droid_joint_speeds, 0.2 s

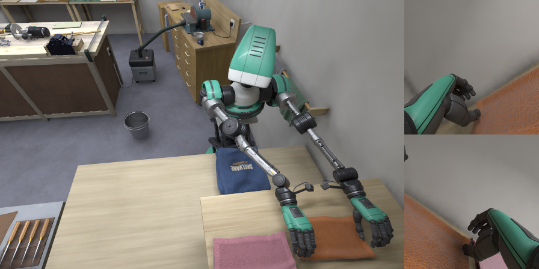R joints 98 -10 -45 12 -8 -28 53, 857 -64 385, 72 -5 -70, 70 -4 72, 32, tips 15 23 125, 21 69 125, 4 70 125, -13 70 122, -28 71 110. L joints 96 3 -39 18 25 -20 15, 874 167 392, 72 -4 -69, -69 3 -72, 30, tips 15 -24 125, 21 -69 125, 4 -69 126, -13 -70 121, -27 -72 109. Torso joints 247. Base. Camera 921 -437 1126, -63 13 -77, 18 98 2

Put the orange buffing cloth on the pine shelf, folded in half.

[0.00, 0.00, 0.00, 0.00, 0.00, 0.00, 0.00, 0.63, 0.003, 0.007, 0.001, 0.000, 0.000, 0.000, 0.000, 0.000, 0.000, 0.000, 0.000, 0.000, 0.000, 0.000, 0.000, 0.06, -0.06, 0.02, -0.15, 0.07, 0.06, -0.10, 0.68, 0.000, 0.000, 0.000, 0.000, 0.000, 0.000, 0.000, 0.000, 0.000, 0.000, 0.000, 0.000, 0.000, 0.000, 0.000, 0.000, 0.000, 0.000, 0.00]
